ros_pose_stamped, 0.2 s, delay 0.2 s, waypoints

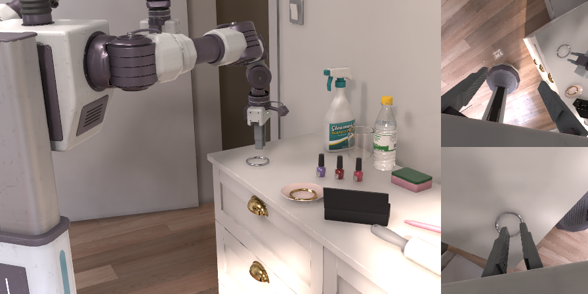R 632 -318 54, 0 0 -100, -100 -2 0, 22. L 566 -45 309, 0 0 -100, 0 -100 0, 104. Camera -1066 -829 690, 88 33 -33, 34 -94 -4
right_pose: {position: {x: 0.6325, y: -0.3181, z: 0.0538}, orientation: {x: -0.715, y: 0.699, z: -0.002, w: 0.000}}
right_gripper: {position: 0.0216}
left_pose: {position: {x: 0.5658, y: -0.0449, z: 0.3086}, orientation: {x: -1.000, y: 0.000, z: 0.001, w: 0.000}}
left_gripper: {position: 0.1040}

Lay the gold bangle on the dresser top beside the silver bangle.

right_pose: {position: {x: 0.5544, y: -0.3828, z: 0.0616}, orientation: {x: -0.715, y: 0.700, z: -0.001, w: 0.001}}
left_pose: {position: {x: 0.5652, y: -0.0448, z: 0.3085}, orientation: {x: -1.000, y: 0.000, z: 0.000, w: 0.000}}
